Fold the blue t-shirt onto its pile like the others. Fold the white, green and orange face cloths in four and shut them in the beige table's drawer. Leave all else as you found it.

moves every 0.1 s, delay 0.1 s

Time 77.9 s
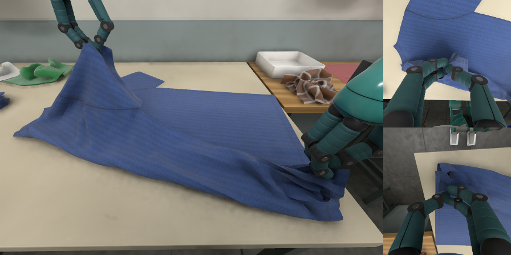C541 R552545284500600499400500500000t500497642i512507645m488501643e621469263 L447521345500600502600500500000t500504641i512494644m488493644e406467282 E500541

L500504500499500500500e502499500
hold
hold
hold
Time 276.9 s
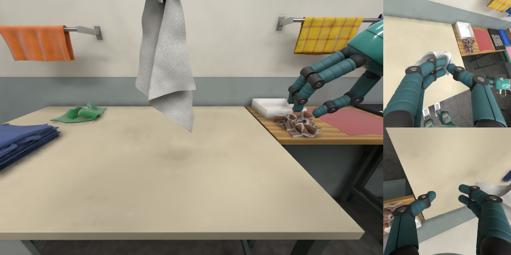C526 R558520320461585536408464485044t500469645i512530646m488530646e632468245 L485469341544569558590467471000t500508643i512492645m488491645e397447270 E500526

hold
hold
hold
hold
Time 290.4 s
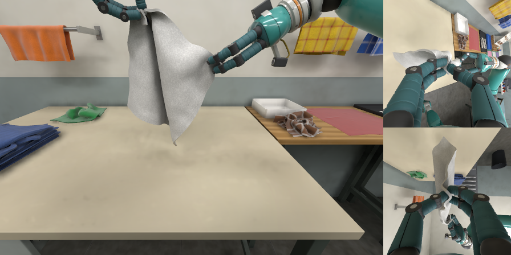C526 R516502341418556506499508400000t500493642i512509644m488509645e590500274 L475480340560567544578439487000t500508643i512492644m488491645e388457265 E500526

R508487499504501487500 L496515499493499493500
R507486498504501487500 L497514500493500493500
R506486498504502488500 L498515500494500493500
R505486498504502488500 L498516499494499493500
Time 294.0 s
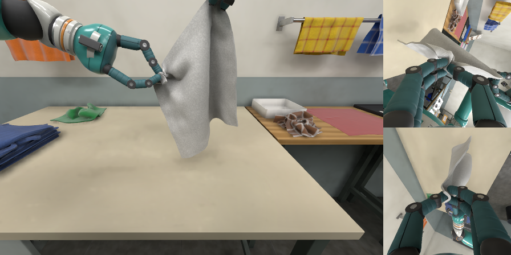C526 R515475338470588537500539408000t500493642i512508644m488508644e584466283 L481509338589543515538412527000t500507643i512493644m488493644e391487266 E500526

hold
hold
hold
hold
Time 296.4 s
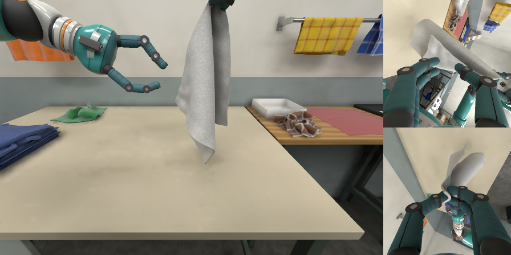C526 R515475338470588537500539408000t500493642i512508644m488508644e584466283 L481509338589542515537412529029t500524646i512477647m488477647e391487266 E500526

L498501501489499496500
L497502501487498496500
L497502500487498496500
L497502500487498496500
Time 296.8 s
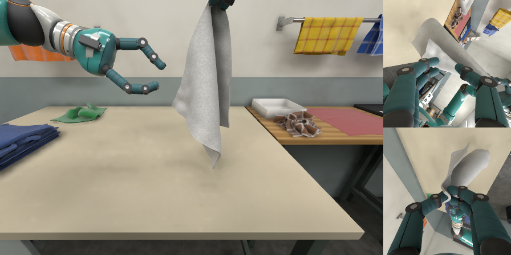C526 R515475338470588537500539408000t500493642i512508644m488508644e584466283 L480510338591540510531416545030t500524646i512477647m488477647e392488266 E500526

L495504501487498496500
L494504501487498496500
L494504501487498496500
L493505501487498496500
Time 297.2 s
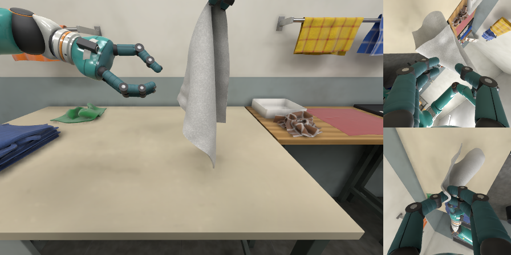C526 R515475338470588537500539408000t500493642i512508644m488508644e584466283 L478511338593535506525425562030t500524646i512477647m488477647e393489267 E500526

L492505500487498496500
L492505500487498496500
L492506501488498496500
L491506501488498496500
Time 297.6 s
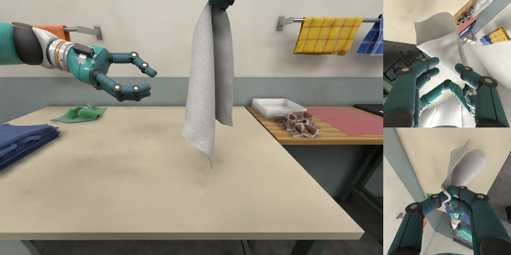C526 R515475338470588537500539408000t500493642i512508644m488508644e584466283 L475513338595530502518438576030t500524646i512477647m488477647e394491267 E500526

L490506501487498496500
L490506501487498496500
L490507501487498496500
L490507500487498496500
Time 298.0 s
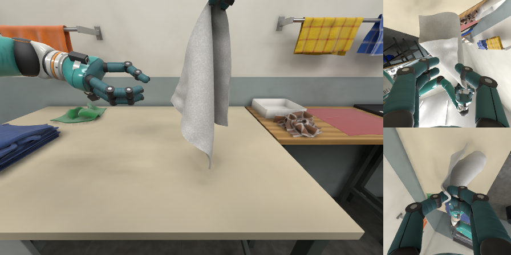C526 R515475338470588537500539408000t500493642i512508644m488508644e584466283 L471516338597525500512453587030t500524646i512477647m488477647e395493267 E500526

L490507500488498496500
L491505501490498496500
L493504501492498497500
L496503500494499498500
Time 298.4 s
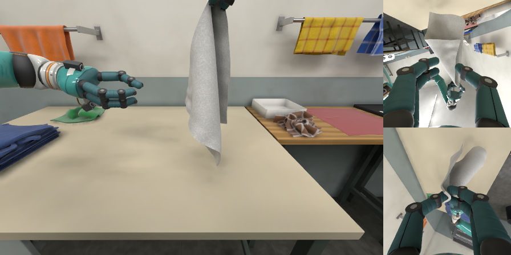C526 R515475338470588537500539408000t500493642i512508644m488508644e584466283 L466518339598519500506468595030t500524646i512477647m488477647e396495267 E500526

L497503500495500499500
hold
hold
hold
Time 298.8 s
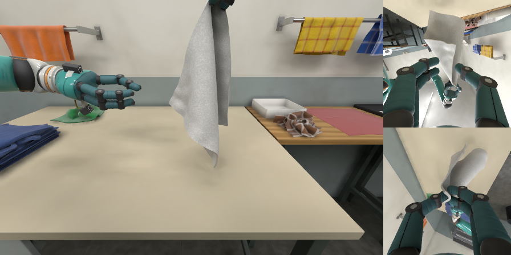C526 R515475338470588537500539408000t500493642i512508644m488508644e584466283 L465519339598517499506474596030t500524646i512477647m488477647e397496267 E500526

hold
hold
hold
hold
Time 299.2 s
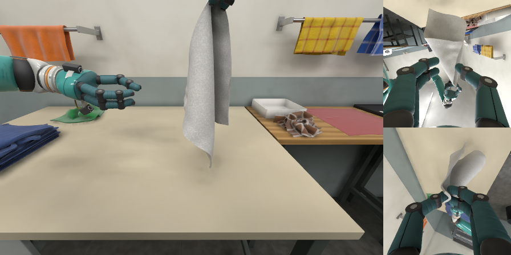C526 R515475338470588537500539408000t500493642i512508644m488508644e584466283 L465519339598517499506474596030t500524646i512477647m488477647e397495267 E500526

hold
hold
hold
hold
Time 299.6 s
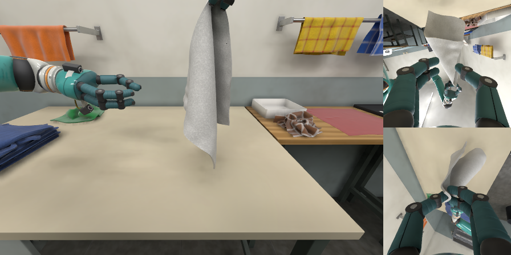C526 R515475338470588537500539408000t500493642i512508644m488508644e584466283 L465519339598517499506473596030t500524646i512477647m488477647e397495267 E500526

hold
hold
hold
hold
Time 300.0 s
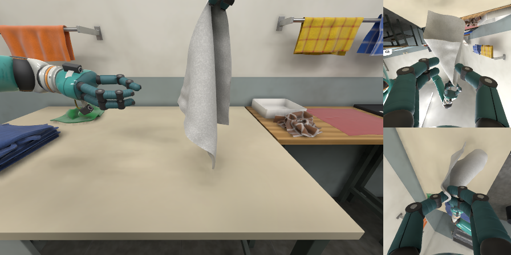C526 R515475338470588537500539408000t500493642i512508644m488508644e584466283 L465519339598517499506473596030t500524646i512477647m488477647e397495267 E500526

hold
hold
hold
hold
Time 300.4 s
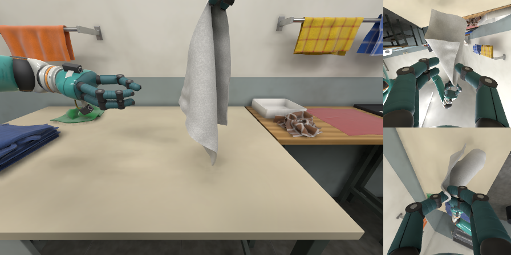C526 R515475338470588537500539408000t500493642i512508644m488508644e584466283 L465519339598517499506473596030t500524646i512477647m488477647e397495267 E500526

hold
hold
hold
hold
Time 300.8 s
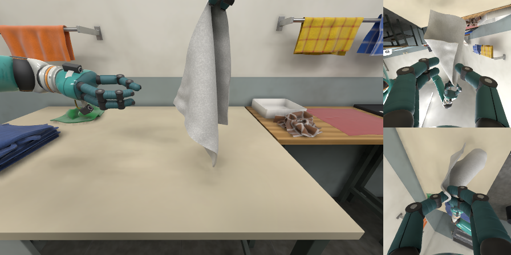C526 R515475338470588537500539408000t500493642i512508644m488508644e584466283 L465519339598517499506473596030t500524646i512477647m488477647e397495267 E500526

hold
hold
hold
hold
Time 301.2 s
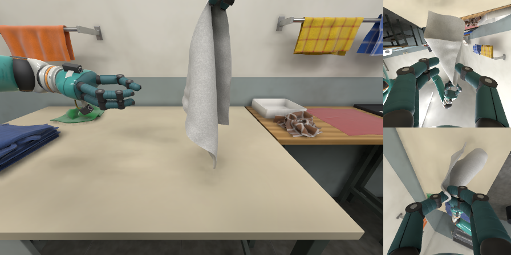C526 R515475338470588537500539408000t500493642i512508644m488508644e584466283 L465519339598517499506473596030t500524646i512477647m488477647e397495267 E500526

hold
hold
hold
hold
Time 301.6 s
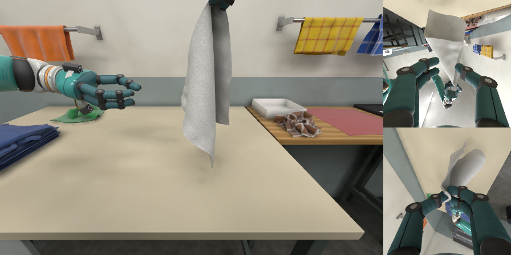C526 R515475338470588537500539408000t500493642i512508644m488508644e584466283 L465519339598517499506473596030t500524646i512477647m488477647e397495267 E500526

hold
hold
hold
hold
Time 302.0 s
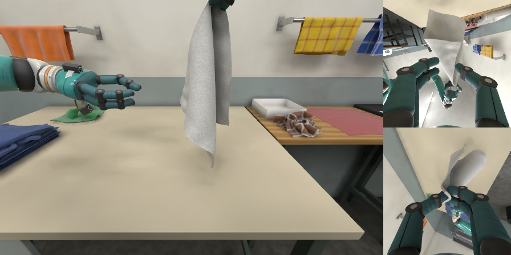C526 R515475338470588537500539408000t500493642i512508644m488508644e584466283 L465519339598517499506473596030t500524646i512477647m488477647e397495267 E500526

hold
hold
hold
hold
